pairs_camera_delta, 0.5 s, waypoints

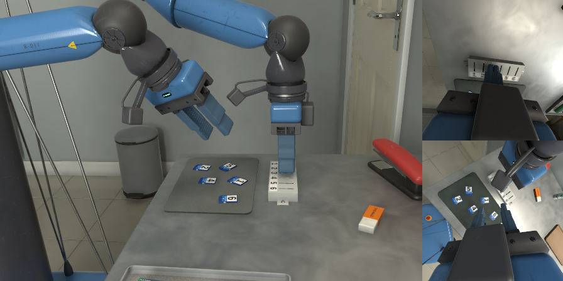R 6 -22 682, 60 62 50, 72 -16 -67, 36. L 137 44 736, 6 94 32, -19 33 -92, 1. Base. Camera 1130, -7 -93 -36

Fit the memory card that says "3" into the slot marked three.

R: position x=+0 y=+0 z=+0 rotation rx=+0.1 ry=+0.0 rz=+0.0 | L: position x=+0 y=+2 z=+1 rotation rx=-0.1 ry=+0.0 rz=+0.0 grip=+13 | base forward=+0 left=+0 turn_left=+0.0
